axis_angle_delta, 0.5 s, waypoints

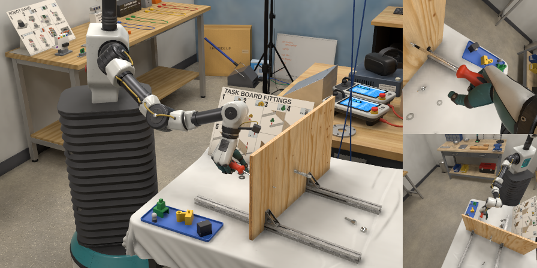R 437 -641 872, 26 21 -94, -69 -65 -33, 0, tips 53 18 120, 18 28 94, 6 35 69, -10 35 62, -22 37 52. Base. Camera 180 -2319 1853, 8 90 -44, 99 -11 -3

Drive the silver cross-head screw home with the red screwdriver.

position: 1.3 0.8 0.8; rotation: 0.75 -0.62 -0.25 18.2; gripper: 0.0; thumb: 0.0 0.0 0.0; index: 0.0 -0.1 0.0; middle: 0.0 0.1 -0.4; ring: 0.2 0.2 -0.7; little: 0.3 0.2 0.6
base: 0.0 0.0 0.0
